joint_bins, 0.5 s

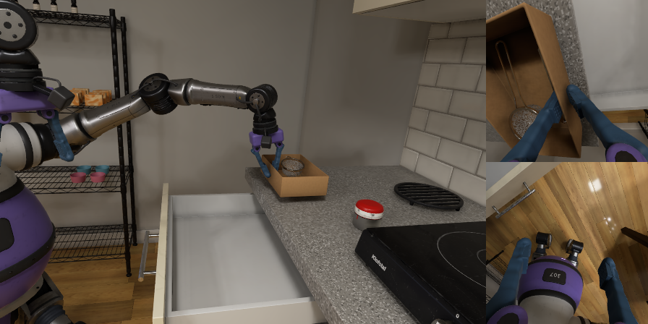R joints 135 4 -105 69 -44 97 -118, 445 10 1087, 0 0 -100, 0 -100 0, 100. L joints -54 144 31 42 -52 82 -54, 623 539 970, 14 13 -98, -69 -69 -20, 2. Torso joints 71. Camera 1007 -222 1272, -51 80 -31, 83 55 6

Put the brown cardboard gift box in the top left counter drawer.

128 128 128 128 128 128 128 255 131 129 128 127 128 131 128 1 128
